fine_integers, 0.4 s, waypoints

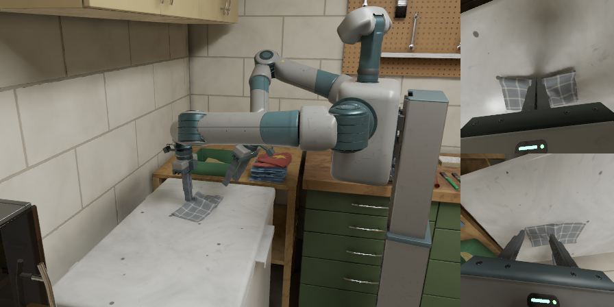R 528 -47 106, 43 1 -90, 17 98 9, 67. L 680 29 33, -8 0 -100, 5 -100 0, 2. Base. Camera -35 1243 665, 38 -87 -30, -91 -40 1
52850,-4739,10565,2514,26830,691,6670,67970,2899,3314,31362,713,-1267,181,0,0,0

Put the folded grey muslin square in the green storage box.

53800,-1319,9896,792,26397,485,6970,67810,2883,4529,31384,718,-1930,0,4,-8,0
